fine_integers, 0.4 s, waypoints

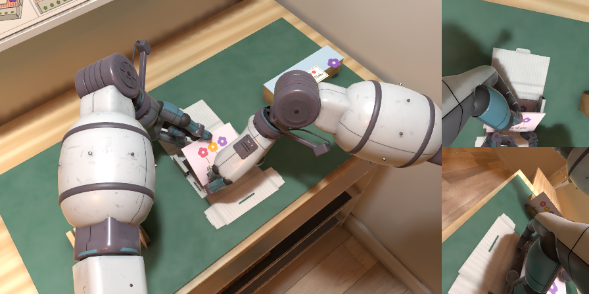R 619 -62 819, 26 1 -97, 3 100 2, 34, tips 22 21 139, 23 95 141, 9 54 93. L 713 -55 877, -62 -63 -47, -44 -22 87, 0, tips 23 -49 153, 25 -68 156, 9 -56 79. Base. Camera 301 190 1579, 44 -31 -84, -61 -79 -2
61947,-6170,81863,421,28792,232,3384,2170,2068,13924,2322,9544,14072,853,5441,9327,71320,-5467,87650,18593,-9352,-3801,0,2273,-4875,15316,2494,-6763,15559,895,-5583,7859,0,0,0

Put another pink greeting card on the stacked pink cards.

61868,-6212,81192,528,28867,273,3678,2334,1827,14043,2323,9639,14167,853,5443,9340,70837,-5177,86104,19341,-9175,-3441,0,2242,-4883,15312,2513,-6810,15564,889,-5606,7873,-32,9,6
